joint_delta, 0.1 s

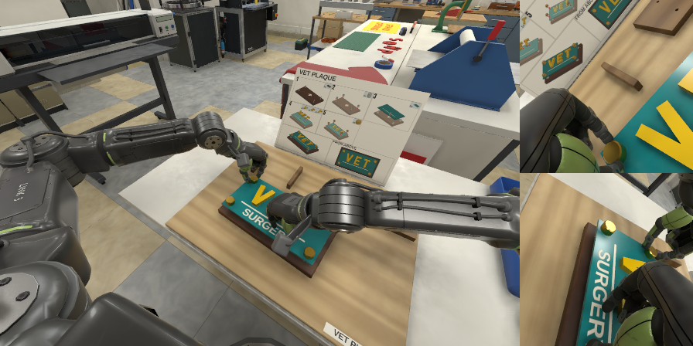R joints 92 16 -101 116 58 -53 51, 359 96 71, 1 -1 -100, 49 87 0, 19, tips 15 23 124, 15 70 125, 6 44 75, -10 40 66, -21 39 60. L joints 75 63 -79 110 70 -55 21, 498 230 74, 0 1 -100, -87 49 0, 11, tips 15 -28 124, 15 -63 125, 7 -45 69, -10 -42 62, -21 -41 56. Torso joints 406. Base. Camera 95 34 528, 65 29 -70, 40 -92 0

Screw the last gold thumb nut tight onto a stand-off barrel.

R482502488500469506510497t502503500i500500501m500500500r500500500l500500500 L500499500498501500499489t498489498i502510498m500500499r500500500l500500500 B500500500
